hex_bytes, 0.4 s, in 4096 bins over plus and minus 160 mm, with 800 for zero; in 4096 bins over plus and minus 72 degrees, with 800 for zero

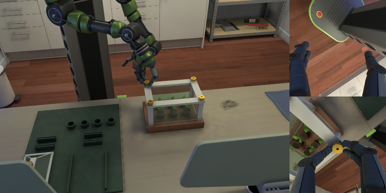R -11 711 992, 0 100 0, -84 0 54, 23, tips 0 -21 146, 12 20 147, -12 19 147. L -98 936 1428, -31 94 13, -86 -34 38, 126, tips 0 75 145, 12 -74 147, -12 -74 147. Base. Camera 1640, -2 63 78, 100 3 0

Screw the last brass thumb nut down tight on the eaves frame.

7FF8048097FE802A92FA28008207E38007D27EB8007F87EB800800800800800800000800800800800800800800800800800800800
